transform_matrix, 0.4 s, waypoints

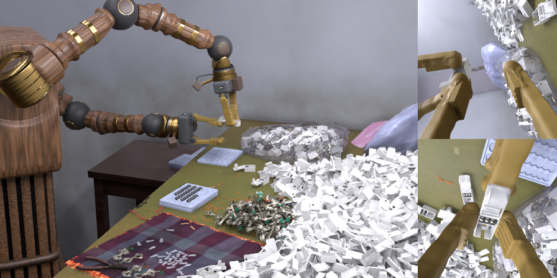R 616 -206 138, 12 -13 -98, 70 71 -1, 19. L 586 -175 96, 71 -71 0, 0 0 -100, 36. Camera -220 -1936 714, 38 87 -31, 91 -41 -1
right matrix: -0.700 0.704 0.120 0.616 0.692 0.710 -0.128 -0.206 -0.175 -0.007 -0.985 0.138; gripper: 0.019
left matrix: -0.708 -0.002 0.706 0.586 -0.706 0.002 -0.708 -0.175 0.000 -1.000 -0.003 0.096; gripper: 0.036

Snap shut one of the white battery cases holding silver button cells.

right gripper: 0.014
left matrix: -0.709 -0.003 0.705 0.594 -0.705 0.016 -0.709 -0.184 -0.009 -1.000 -0.013 0.131; gripper: 0.043
